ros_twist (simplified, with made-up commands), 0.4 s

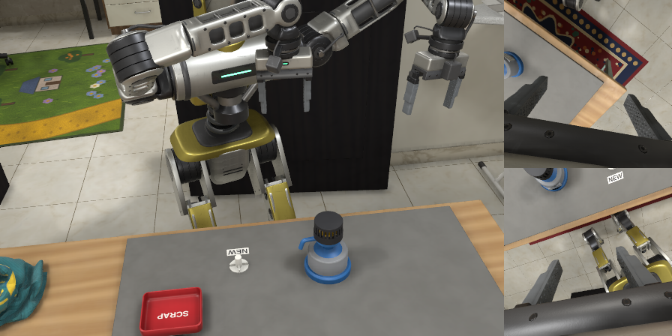R 296 46 316, 0 0 -100, -36 -93 0, 78. L 348 370 263, 1 -16 -99, -10 98 -16, 110. Base. Camera 1223 -329 866, -78 25 -58, 34 94 -6

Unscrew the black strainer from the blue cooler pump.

right_twist: {linear: {x: 0.076, y: 0.005, z: -0.011}, angular: {x: 0.01, y: -0.01, z: -1.37}}
right_gripper: {position: 0.078}
left_twist: {linear: {x: 0.031, y: -0.002, z: -0.053}, angular: {x: -0.63, y: 0.03, z: 0.43}}
left_gripper: {position: 0.110}
cmd_vel: {linear: {x: 0.000, y: 0.000}, angular: {z: 0.000}}
